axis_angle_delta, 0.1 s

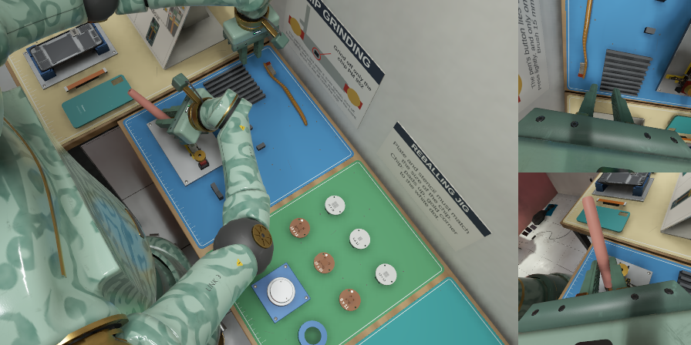R 308 226 72, -44 63 -65, 82 57 0, 19. L 547 250 102, -1 0 -100, -100 5 1, 27. Base. Camera 189 -283 990, 23 29 -93, 84 -55 3

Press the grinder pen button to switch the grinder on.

right position: 0.0 0.0 0.0; rotation: 0.94 0.07 0.34 0.1; gripper: 0.0
left position: 0.0 0.0 0.0
base: 0.0 0.0 0.0
